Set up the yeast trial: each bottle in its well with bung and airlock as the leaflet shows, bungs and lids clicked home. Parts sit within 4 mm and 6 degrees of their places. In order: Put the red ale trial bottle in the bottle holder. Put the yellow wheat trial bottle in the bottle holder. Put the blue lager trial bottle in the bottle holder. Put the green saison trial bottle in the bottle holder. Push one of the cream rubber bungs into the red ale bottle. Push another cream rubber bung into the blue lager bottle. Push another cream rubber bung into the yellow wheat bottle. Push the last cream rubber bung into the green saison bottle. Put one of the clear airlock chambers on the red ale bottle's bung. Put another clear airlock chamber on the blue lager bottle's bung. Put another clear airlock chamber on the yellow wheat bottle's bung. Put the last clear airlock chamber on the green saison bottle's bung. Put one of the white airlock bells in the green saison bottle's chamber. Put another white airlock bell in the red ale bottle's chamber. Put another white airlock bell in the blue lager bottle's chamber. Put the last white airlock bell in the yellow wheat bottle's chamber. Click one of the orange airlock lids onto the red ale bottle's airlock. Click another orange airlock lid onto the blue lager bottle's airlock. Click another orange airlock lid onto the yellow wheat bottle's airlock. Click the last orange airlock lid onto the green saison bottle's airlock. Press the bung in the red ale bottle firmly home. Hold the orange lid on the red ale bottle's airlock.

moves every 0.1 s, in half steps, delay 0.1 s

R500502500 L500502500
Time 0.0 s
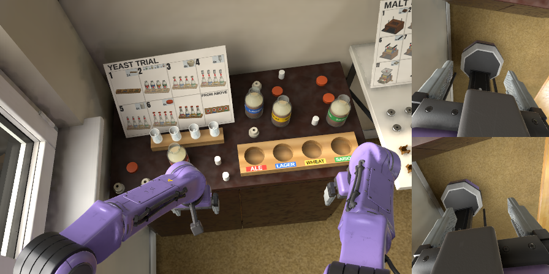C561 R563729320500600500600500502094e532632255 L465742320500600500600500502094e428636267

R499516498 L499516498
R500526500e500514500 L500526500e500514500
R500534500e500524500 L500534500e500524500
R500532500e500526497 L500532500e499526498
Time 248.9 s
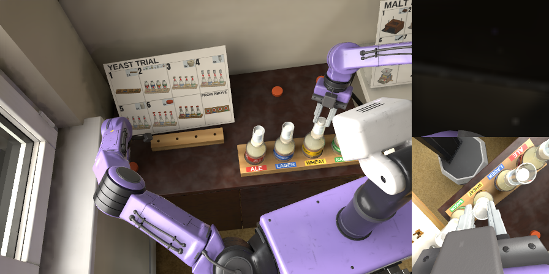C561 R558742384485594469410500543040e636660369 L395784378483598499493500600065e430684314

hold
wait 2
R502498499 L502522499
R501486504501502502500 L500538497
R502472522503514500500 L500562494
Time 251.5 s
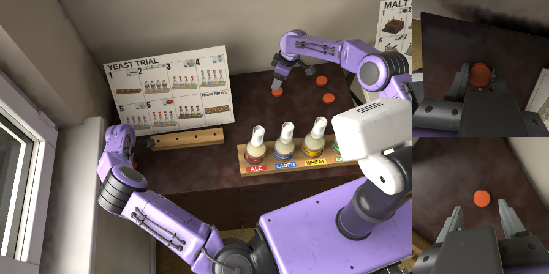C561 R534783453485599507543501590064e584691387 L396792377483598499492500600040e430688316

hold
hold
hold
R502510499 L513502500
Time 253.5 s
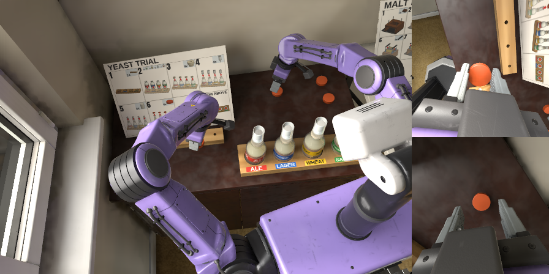C561 R534785453485599508544500590064e584692387 L467752379482598506539501592040e451652311

L616446507498570501500e520484496
L616446507498570501500e520486502
L617446506498568501500e519490505
L616446504500566503500e523490509
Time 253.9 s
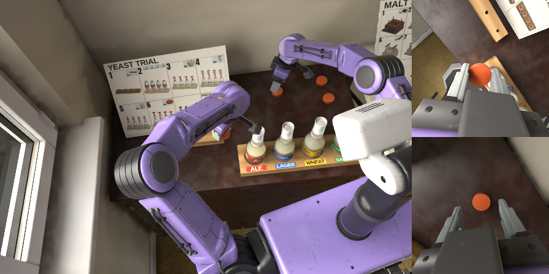C561 R534785453485599508544500590064e584692387 L486741380484598513571503570040e455649311

L616450504500560503500e527494514
L605470503500550500500
L589496503500540500500
L555522503500524500500
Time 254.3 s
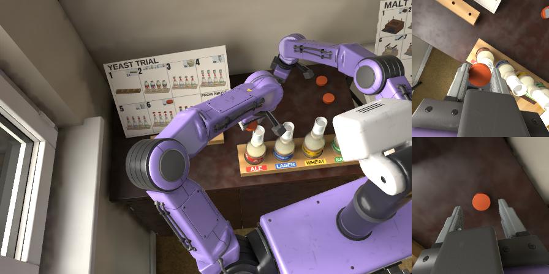C561 R534785453485599508544500590064e584692387 L506732381488598518592504540040e460648313

L525534502
L504532499
L499522498
hold
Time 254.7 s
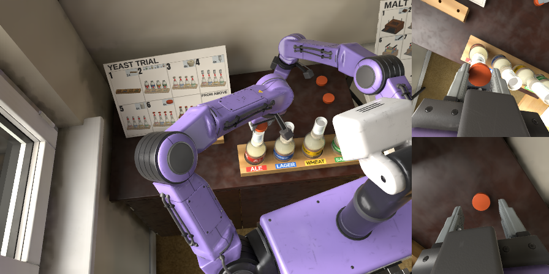C561 R534785453485599508544500590064e584692387 L511735381489598519594505533040e463648317

hold
hold
L498518501
L497528500
L496540498499500498500
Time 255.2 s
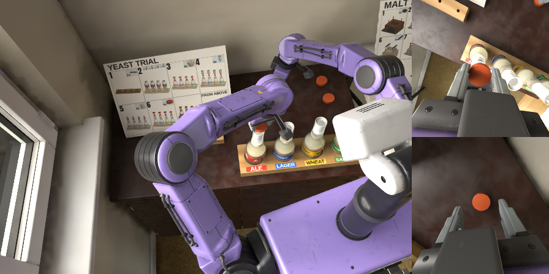C561 R534785453484599508544500590064e584692387 L511736381489598519594504533040e463648317

L497544500e493512514
L497542500e494512515
L500536500e496510511
L500530500
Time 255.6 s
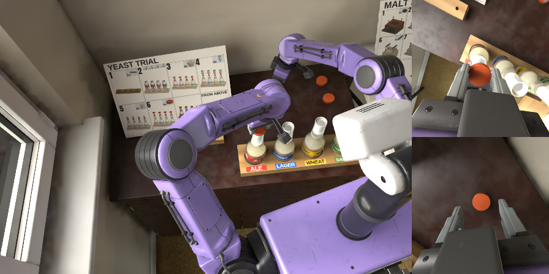C561 R534785453485599508544500590064e584692387 L511742381490598518594504533040e463651320

L500528500
L499522498
hold
hold
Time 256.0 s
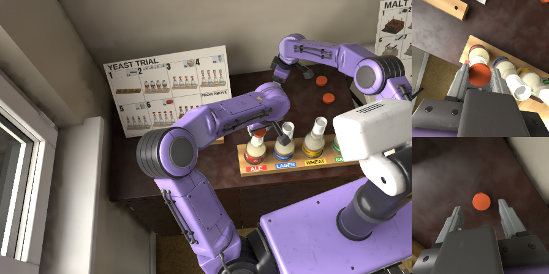C561 R534784452484598508544500590064e584692387 L511744381489598519594504533040e463651320

L498520501499500498500
hold
hold
L500516500
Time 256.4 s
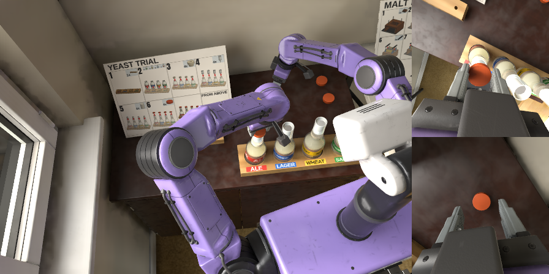C561 R534785453484598508544500590064e584692387 L511744381490598519594504533040e463651320

L500512500
L500506500
L500502500
hold
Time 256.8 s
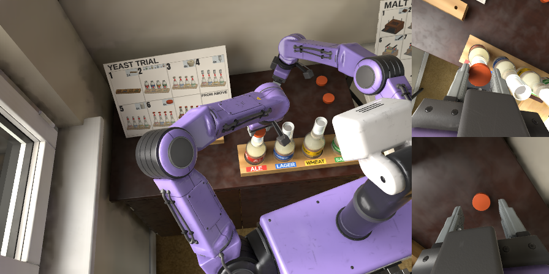C561 R534785453485599507544500590064e584692387 L511743381490598518594504533040e463651320

hold
hold
hold
L500514500
L500516500500500500520
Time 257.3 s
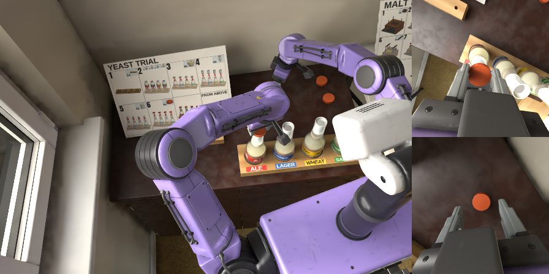C561 R534785453485599508544500590064e584692387 L511743381490598519594503533040e463651320

L502516499
hold
L500512500
hold
hold
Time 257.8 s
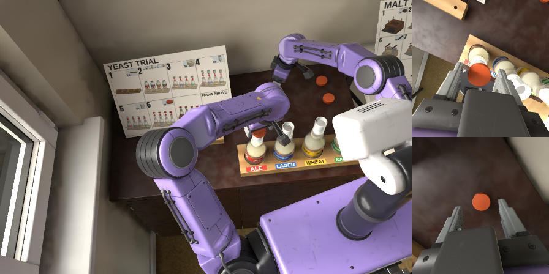C561 R534785453485599508544500590064e584692387 L511744381490598518594504533060e463651320

hold
R500522500 L502498499
R498538501 L500484497
R497562500 L489462493497500497500e479492476
R497574503 L473452489495500497500e463494466
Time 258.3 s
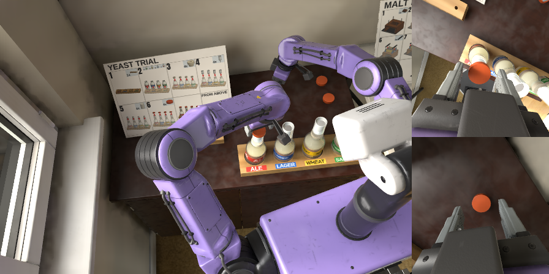C561 R534788453485599507544500590064e583694387 L511741381490598518594503533060e463650319

R497570500 L439472481491500495500e440508459
R497552500 L410506474488500495500e426522458
R497532500 L392534468486500493500e417534455
R498518501500500500460 L388542466485500492500e420540455
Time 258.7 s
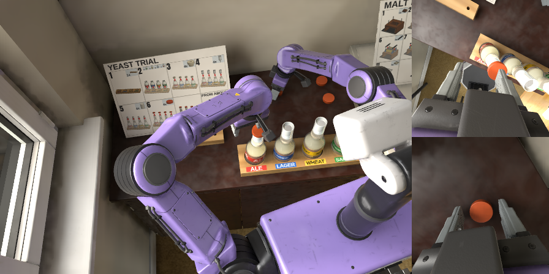C561 R534798453485599507544500590064e581703387 L499736377494599513594502533060e453651312

R500512500500500500460 L388546466486498493500e426544452
R501508502500500500460 L391546466485498494500e432544453
R500510500500500500460 L398544468486500496500e443544457
L410538474489500496500
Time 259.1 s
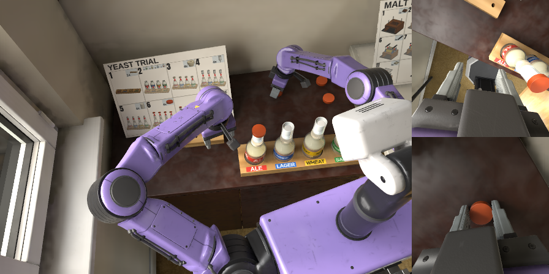C561 R533798453485599507543500590041e581705387 L476742370499600503594500533060e436661301

R500510500 L432532481493500498500
L453524487
hold
R503508500 L493512498
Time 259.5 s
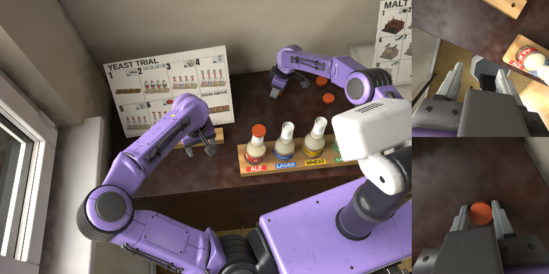C561 R533798453485599507543500590041e581705387 L466746368501600500594499533060e431665296

R502498499
R500486500
R500478500
R500480500
